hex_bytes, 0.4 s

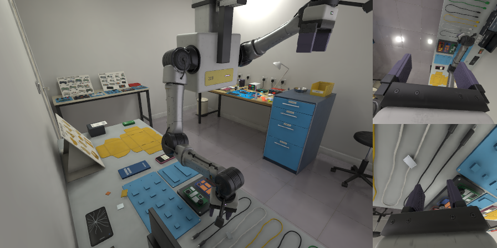R 113 581 483, -11 99 13, -98 -13 14, 50. L 379 14 583, 0 100 0, -80 0 -59, 94. Base. Camera 1449, -1 40 91, 100 2 0

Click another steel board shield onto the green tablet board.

9FE6467FF79075D45276D800800800800800800000800800800
